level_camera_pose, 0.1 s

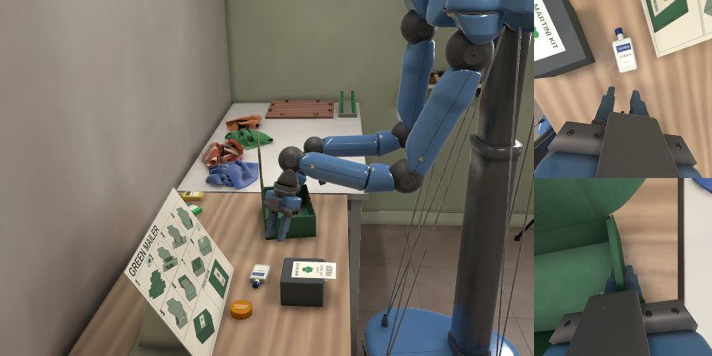R 21 846 1772, -52 85 -3, -6 0 100, 13. L -7 774 1382, -24 95 -22, -80 -6 60, 30. Base. Camera 871, -2 39 92, 100 4 0
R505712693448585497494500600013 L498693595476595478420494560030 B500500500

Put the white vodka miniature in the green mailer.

R505714693445584497494500600004 L492695588486596477409496541030
